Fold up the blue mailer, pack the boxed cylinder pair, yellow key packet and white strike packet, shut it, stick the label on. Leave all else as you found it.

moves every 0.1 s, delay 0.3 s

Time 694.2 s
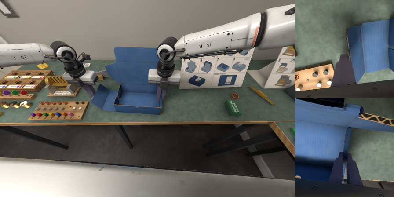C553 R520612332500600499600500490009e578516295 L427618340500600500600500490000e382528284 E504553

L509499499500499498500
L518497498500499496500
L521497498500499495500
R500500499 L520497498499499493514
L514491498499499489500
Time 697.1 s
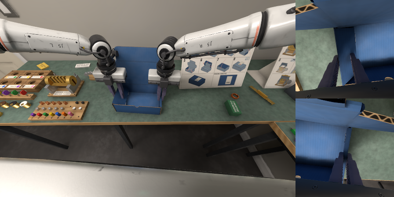C553 R519612332500600499599500490009e578516295 L463613337498600501600502492030e404520299 E504553

L495506500499500498472
hold
L497502500500499501500
R503499500500500499500
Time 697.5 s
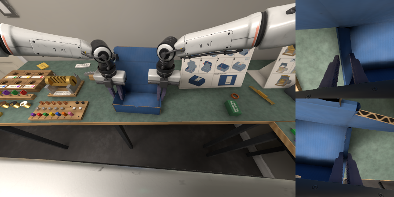C553 R519612332500600499599500490009e578516295 L462616337500600501600500492028e402522299 E504553

hold
R502500500
hold
R502500500 L498501501
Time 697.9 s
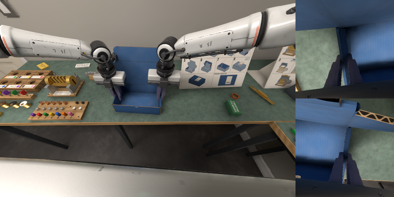C553 R519612332500600500600500490009e578516294 L461617337500600500600500491015e402522299 E504553

hold
hold
hold
hold
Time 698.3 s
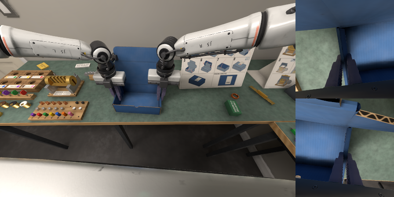C553 R519612332500600500600500490009e578516295 L461617337500600500600500491012e402522299 E504553

hold
hold
hold
hold
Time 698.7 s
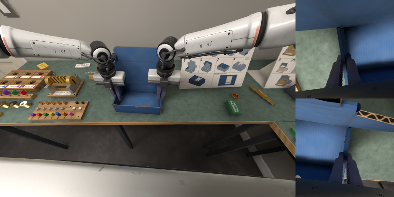C553 R519612332500600500600500490009e578516295 L461617337500600500600500491011e402522299 E504553

hold
hold
hold
hold
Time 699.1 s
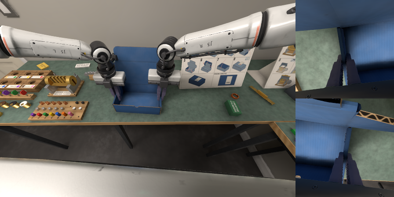C553 R519612332500600500600500490009e578516294 L461617337500600500600500492009e402522299 E504553

hold
hold
hold
hold
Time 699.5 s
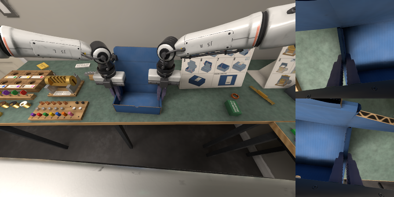C553 R519612332500600500600500490009e578516294 L461617337500600500600500491009e402522299 E504553

L499500500500499500530
hold
hold
hold
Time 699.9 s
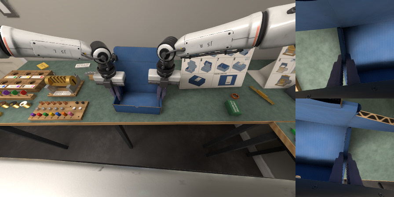C553 R519612332500600500600500490009e578516294 L461617337500600500600500491009e402522299 E504553

hold
hold
L500500500500500501500
L501497501501503505500
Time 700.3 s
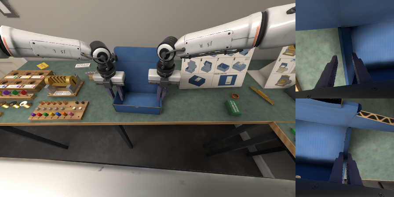C553 R519612332500600499600500490009e578516295 L461617337500600500600500492039e402522299 E504553

L502494502501507509508
L502493502501509512500
L501493502502509512516
L500494502502511511500
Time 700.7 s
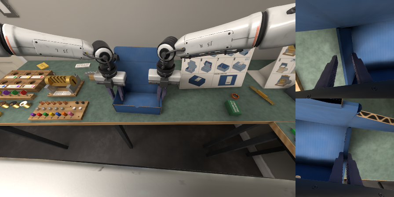C553 R520612332500600499600500490009e578516294 L461616337495600501599505489039e404522299 E504553

L499496502502514511508
L498497504503516510500e518490504
L498497504504517510508e516489502
L499496504505516510500e514492502
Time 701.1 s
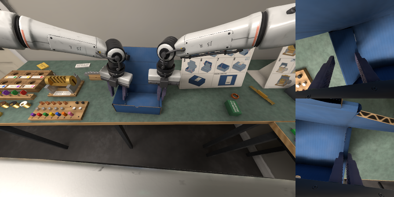C553 R519612332500600499600500490009e578516295 L461613338479598506594522474063e413518303 E504553

L500496503505516509508
L501496504505516509500
L500496504505516509508
L501496505504516506500
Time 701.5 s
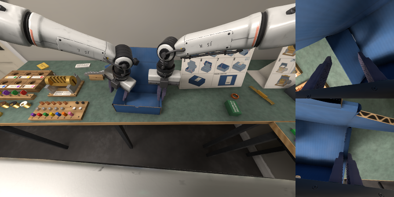C553 R519612332500600499600500490009e578516295 L461612340469593517582536456072e420514304 E504553

L501497504503516503500
L501497504502516502500
L502498505501516501500
L502498504500516500500
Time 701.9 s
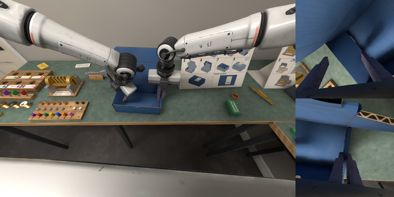C553 R519612332500600499600500490009e578516295 L462610342465587534562549439089e423512304 E504553

L503499503499516500500
L504501501500516500500
L504501501500516500500
L502502501500515500500
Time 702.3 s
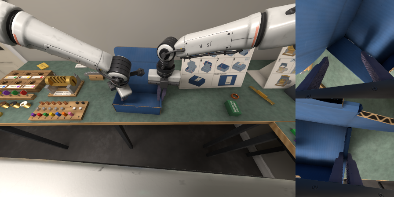C553 R519612332500600499599500490009e578516295 L463609343474587543545550426088e419510302 E504553

L499505501500514500500
L497506500500513501500
L496506501500512501500
L496505500500511500500e488500494
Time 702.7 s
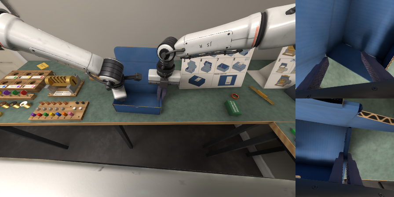C553 R519612332500600499599500490009e578516295 L464610344485587548527550418088e414510300 E504553

L495505500500510500500e489499493
L495505500499509501500
L494505500499507502500
L494506500499504502500
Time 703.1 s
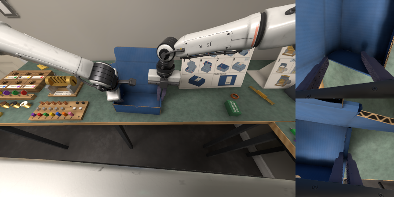C553 R519612332500600500599500490009e578516295 L464611344494586550512551415089e408510298 E504553

hold
L494509500
L494512500499499503500
L494515500499496508500
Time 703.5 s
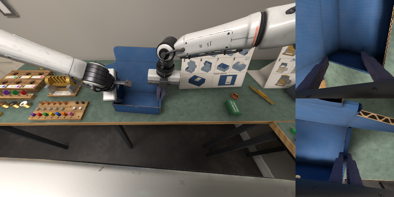C553 R519612332500600500599500490009e578516295 L463611344499586551505551414089e404510296 E504553

L494517500499492513500
L494517500498490514500
L493516500498490513500
L493515499497494508500
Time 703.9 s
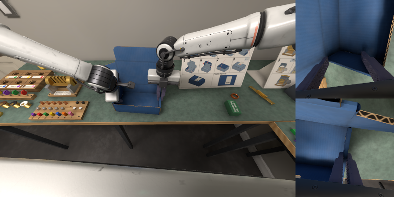C553 R519612332500600500599500489009e578516295 L464612345492584553505554416090e407510298 E504553

hold
L494514498494498500500
hold
hold
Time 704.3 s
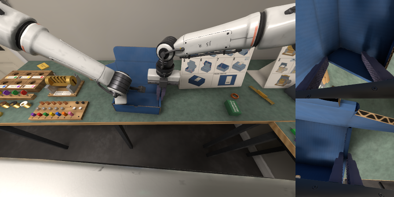C553 R519612332500600500599500490009e577516295 L463612345475579555505558419090e423510304 E504553

hold
hold
R503501501500499499521
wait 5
R498495502 L498514498494496499500
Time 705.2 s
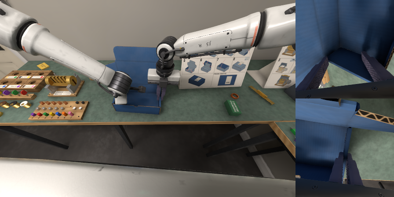C553 R519612332500600500599500490014e577516295 L463612345475579555505558419091e423510304 E504553

R498483502 L501514499494490499500
R498474503 L504507498494488498500
R498471504 L503492497495493496500
R498476503 L500480497496497493500
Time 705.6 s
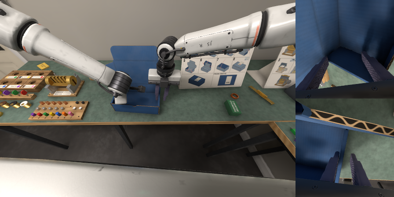C553 R519611332501600500600499490030e578516295 L463612345473579555507559419091e424511304 E504553

R499488500 L501472499496499490500
L502474499494500488500
R500501500 L503476501494500488500
L502481501496500490500
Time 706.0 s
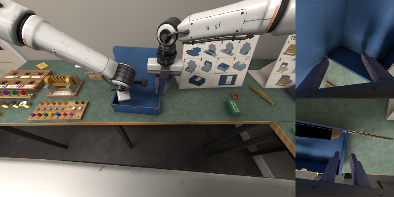C553 R519599333501600500600499490030e578511292 L464608344471582549519555419088e423508302 E504553

L501491500
L500498500499500499500
hold
hold
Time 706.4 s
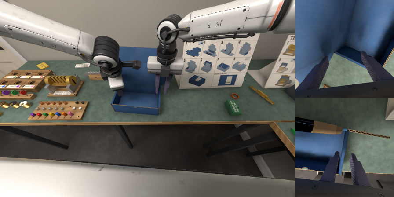C553 R519599333501600500600499490030e579510292 L465598344486589543527545415088e409505296 E504553

R523500499502500500540e518494493 L498501497499491499460
R548500498503500500540e540491484 L496501495498484498460
R558499497504501500540e548494479 L497500495498482497460
R557500497504501500540e546497476 L496500495497481497500
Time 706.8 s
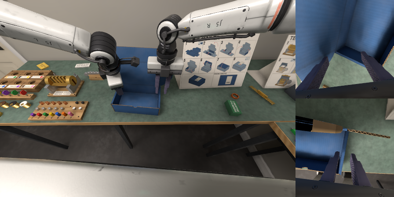C553 R519599333501600500600499490030e578510292 L465597344487590542527544414088e409505295 E504553

R556500497503501499530e543499474 L494501494497481497460
R556500497503501499500e541502472 L495500495497482497460
R556499497503501499500 L496500495497482497460
R556499497503501499500e541515468 L495501494498481497460
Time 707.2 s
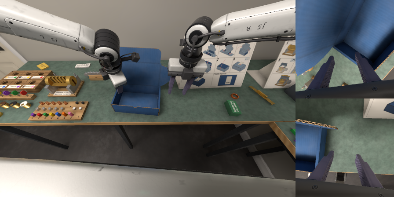C553 R541599331501600506599500490069e597508283 L463598342480592534551539423048e411505297 E504553

R556500497503501499500 L495502494498481497500
R556501497504501499500 L495502495497482497474
R555500497504501499500e531522464 L495502496497482496500
R556499497504501499500 L495503495497482497500
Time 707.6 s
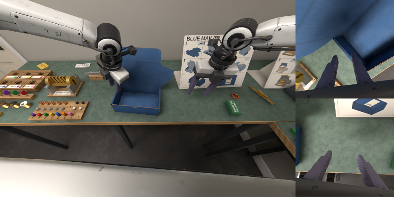C553 R566598329501599511599500488070e616511269 L461598340477594524573533440026e412505297 E504553

R557500497503501499500 L497504496498482497500
R556500497503501499500 L499506498498482497500e502502502
R555504497504501499500 L499507499497481497500
R551510498504501499500 L499507500497483497500
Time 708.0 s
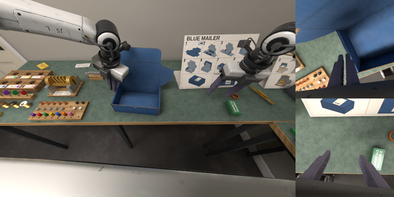C553 R591598327502599517599501487078e629521253 L458598338476596513588527461001e411507298 E504553

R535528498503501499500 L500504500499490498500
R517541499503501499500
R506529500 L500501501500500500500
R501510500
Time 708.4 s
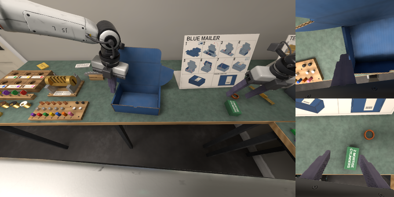C553 R615600326502597523599501486078e635528239 L458601337478598503597522486000e412509299 E504553

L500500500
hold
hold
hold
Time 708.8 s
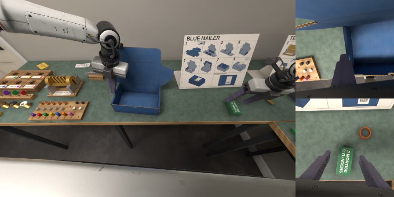C553 R620612325503597525599500485078e636532237 L458602337479598502597521489000e412509299 E504553

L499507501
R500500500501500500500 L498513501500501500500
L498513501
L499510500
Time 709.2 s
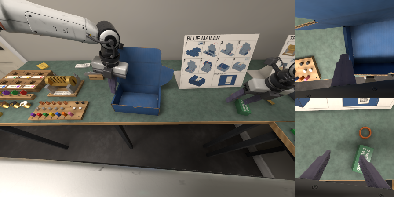C553 R620612325503597525599500485078e636532237 L458602337479598502597521489000e412509299 E504553

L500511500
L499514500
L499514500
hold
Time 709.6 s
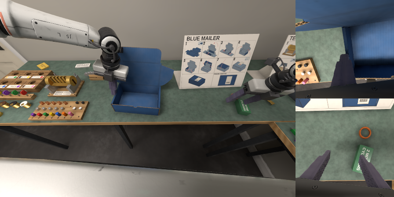C553 R620612326503596526599501485078e636532237 L457606338479598503597521488000e412511300 E504553

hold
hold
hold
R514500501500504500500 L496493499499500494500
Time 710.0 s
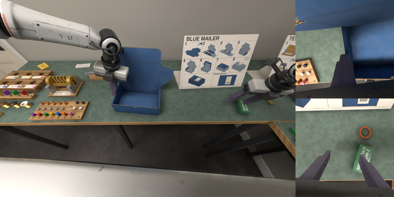C553 R620612326503596526599501485078e636532237 L458606338479598503597521488000e412512301 E504553

R529499502500509500500 L493474497498500488500e467493480
R535498500500510500500 L485462494499500486500e458491471
R533498499500509499500 L481463490499500487500
R520500499500506499500 L487478493499500492500
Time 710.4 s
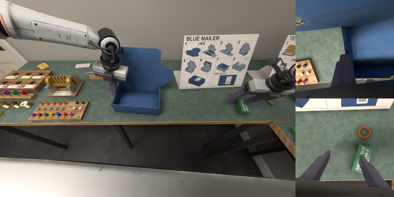C553 R622612325504596526598500483078e636533236 L457605337482598502598518488000e409512299 E504553

hold
R502501501
hold
R500501500 L499500500
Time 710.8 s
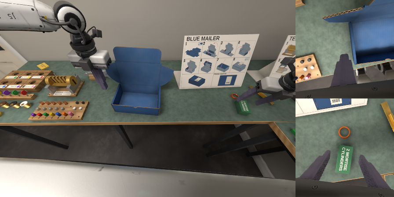C553 R635611325508596525596500470078e637533235 L451591335500600501599500488000e393510288 E504553

R499509500
R500519500
R501523500e500507505
R501522500499500500500e499506506
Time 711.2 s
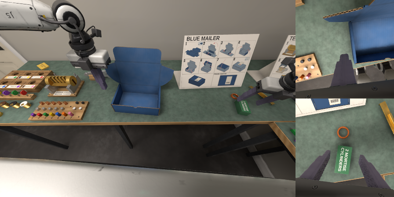C553 R635612325508596525595500470078e637533234 L451591334500600500599500488000e393510288 E504553

R500515500e499503505
R499507501e500502501
R500502500
hold
